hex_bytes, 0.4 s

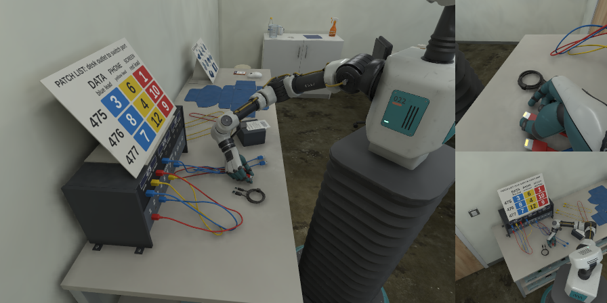R 88 669 760, 64 76 -11, -16 0 -99, 14, tips 16 27 125, 15 69 125, 6 43 73, -10 40 65, -22 39 59. Base. Camera 683, 0 58 81, 100 0 0

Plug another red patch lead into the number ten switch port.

7767A278C6D280995EE067FF8287F78087D8808800800800800800800800800800800800800
